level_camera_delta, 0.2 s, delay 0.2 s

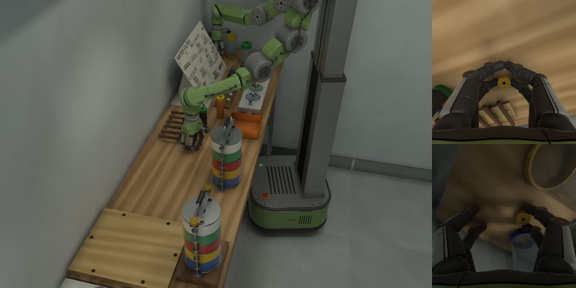R -17 1207 2310, -8 100 -4, 44 0 -90, 77, tips 19 -50 147, 18 43 147, -18 42 147, -18 -42 147. L -107 1208 1461, -1 100 0, -60 -1 -80, 0, tips 18 7 146, 18 -6 146, -18 -17 146, -18 19 146. Base. Camera 1224, 0 63 77, 100 1 0

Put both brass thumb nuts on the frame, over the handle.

R497501507500500500472t500515500i500486500m500488500r500512500 L500500500500500500501t500497499i500503499m500505498r500495498 B500500500
